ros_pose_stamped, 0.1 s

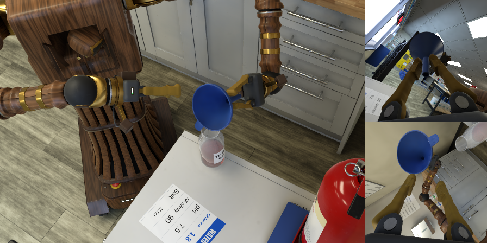R 457 225 364, -6 91 -41, -62 -35 -70, 47. L 470 379 290, 50 -67 55, -69 7 72, 16. Camera 1092 205 1187, -55 3 -83, 21 97 -10
right_pose: {position: {x: 0.4567, y: 0.2249, z: 0.3636}, orientation: {x: -0.797, y: 0.263, z: 0.201, w: 0.505}}
right_gripper: {position: 0.0470}
left_pose: {position: {x: 0.4697, y: 0.3786, z: 0.2902}, orientation: {x: 0.475, y: 0.025, z: 0.491, w: 0.730}}
left_gripper: {position: 0.0161}

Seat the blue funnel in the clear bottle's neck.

right_pose: {position: {x: 0.4645, y: 0.2381, z: 0.3616}, orientation: {x: -0.768, y: 0.279, z: 0.213, w: 0.536}}
left_pose: {position: {x: 0.4547, y: 0.3774, z: 0.3022}, orientation: {x: 0.385, y: 0.025, z: 0.512, w: 0.767}}
left_gripper: {position: 0.0015}
